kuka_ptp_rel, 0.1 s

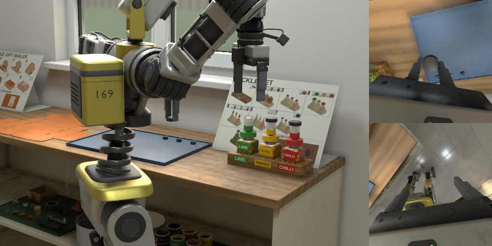R joints -18 130 47 131 -46 81 -119, 279 -197 1180, 0 0 -100, 0 -100 0, 110. L joints 75 96 -82 129 -93 84 44, 288 381 996, 0 0 -100, -19 98 0, 38. Torso joints 475. Base. Camera -405 -1454 1427, 37 90 -23, 93 -37 1

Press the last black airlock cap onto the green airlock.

R: PTP_REL {A1 -0.15, A2 -0.03, A3 -0.14, A4 0.20, A5 -0.24, A6 -0.26, A7 0.09}
L: PTP_REL {A1 2.16, A2 -6.08, A3 -0.12, A4 -2.72, A5 0.34, A6 2.33, A7 3.21}
L: GRIP(25.8)
SET_torso({t1 1.7})
